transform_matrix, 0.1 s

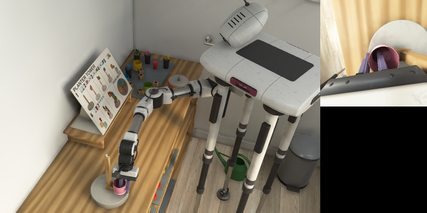R 188 700 835, -18 26 -95, 82 58 0, 20. Base. Camera -568 1269 2164, 53 -54 -66, -69 -72 4
matrix: -0.548 0.818 -0.177 0.188 0.777 0.576 0.256 0.700 0.311 0.002 -0.950 0.835; gripper: 0.020
base: 0.000 0.000 0.000

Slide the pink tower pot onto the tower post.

matrix: -0.543 0.820 -0.181 0.189 0.778 0.573 0.259 0.699 0.316 0.000 -0.949 0.837; gripper: 0.025
